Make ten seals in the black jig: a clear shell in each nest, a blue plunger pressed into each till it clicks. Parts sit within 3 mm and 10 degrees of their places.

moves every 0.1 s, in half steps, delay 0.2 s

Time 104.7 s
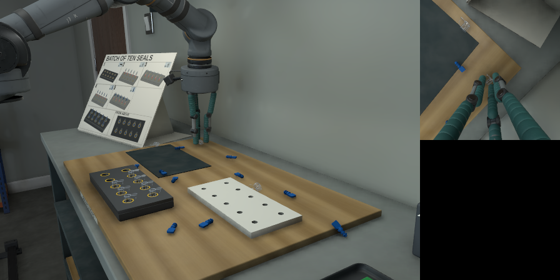C514 R484563496495599510460488591020e448466451

hold
R502500500500500500492
hold
hold
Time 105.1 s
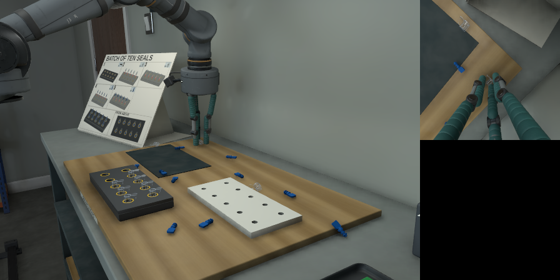C514 R484563496495599510460488591020e448466451

hold
hold
hold
R498486500500500500507
R498474500
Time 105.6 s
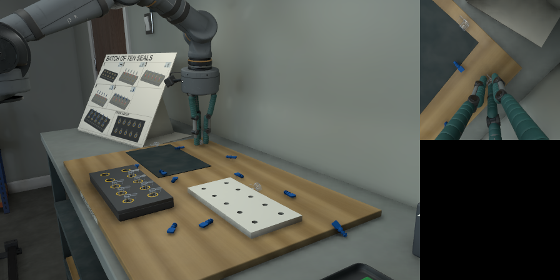C514 R485563496495599510460488591015e448466451

R500476498500494500500
R502488496500486500500
R503496488498464500500
R503498478498442500500
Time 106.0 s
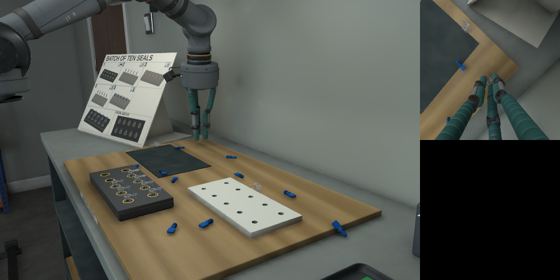C514 R484559495495599510457488590015e448464451

R504500472500428500500
R504502468500426502500
R505506478500444502500
R501510490500466500500
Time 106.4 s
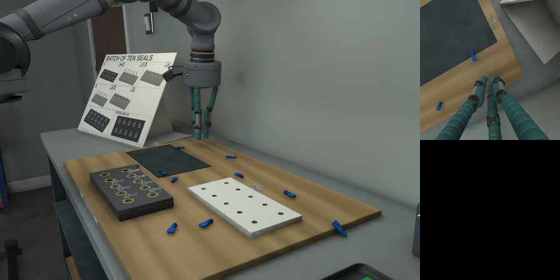C514 R485559490490599507422488562015e450466449

R500514498500484500500
R500512500
hold
R500502500
